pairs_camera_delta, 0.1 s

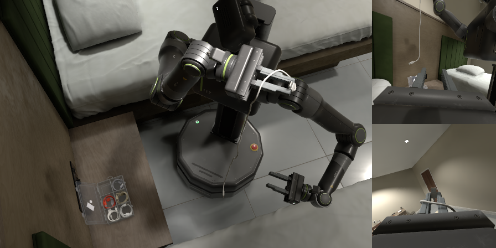R 214 -80 797, 89 33 -32, -38 92 -11, 14. L 327 215 1441, -93 -36 -4, 30 -85 44, 39. Camera 1843, 1 -45 -89

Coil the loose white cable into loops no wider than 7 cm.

R: position x=+0 y=+0 z=+0 grip=-14
